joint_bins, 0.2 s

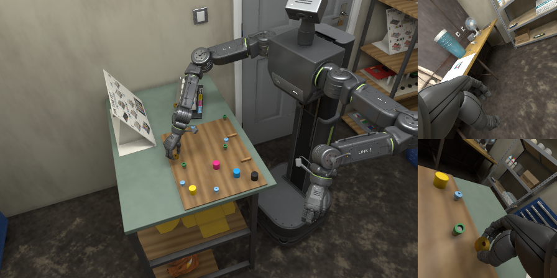R joints 80 34 -110 75 58 -33 49, 639 -166 55, 0 -1 -100, 96 26 0, 21, tips 12 22 104, 20 56 106, 5 54 105, -8 34 51, -18 33 46. L joints 90 90 -92 111 57 -68 63, 472 483 229, 0 -1 -100, -83 -56 0, 39, tips 13 -13 104, 19 -64 105, 5 -65 105, -9 -34 56, -18 -33 50. Torso joints 758. Base. Camera 993 828 1127, -35 -64 -69, -84 54 -7

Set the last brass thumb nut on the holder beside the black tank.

147 135 129 143 142 114 122 19 129 131 127 128 126 127 128 127 128 128 128 127 128 128 127 128 128 128 128 128 128 128 123 128 128 128 128 128 128 128 128 128 128 128 128 128 128 128 128 128 128 128
